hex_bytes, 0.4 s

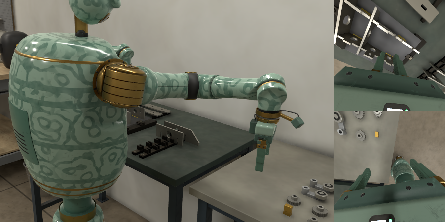R 295 461 958, 0 100 0, -38 0 -92, 110. L -195 502 1721, 0 100 0, 92 0 -39, 25. Base. Camera 650, 1 32 95, 100 -3 0

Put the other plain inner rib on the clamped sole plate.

8008008008008008000005EBC388007F981335DC62800800800
